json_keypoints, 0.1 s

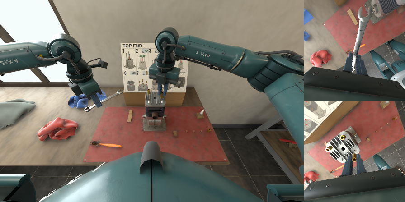R 455 -47 291, 0 0 -100, -40 -92 0, 12. L 395 224 288, 2 1 -100, -72 -69 -2, 12. Base. Head 0 46. Camera 110 0 592, 70 0 -72, 0 -100 0
{"right": {"points": [454.5, -47.2, 410.9, 460.9, -32.8, 290.8, 448.2, -62.1, 290.9]}, "left": {"points": [392.5, 223.2, 407.9, 383.2, 213.0, 287.6, 406.0, 235.1, 288.2]}, "base": [0.0, 0.0, 0.000], "head": [-0.001, 0.801]}

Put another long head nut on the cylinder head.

{"right": {"points": [454.7, -48.1, 410.6, 458.7, -39.1, 290.6, 450.8, -57.4, 290.6]}, "left": {"points": [368.9, 232.9, 407.9, 363.9, 225.9, 287.8, 375.6, 242.2, 288.0]}, "base": [0.2, 0.0, 0.000]}
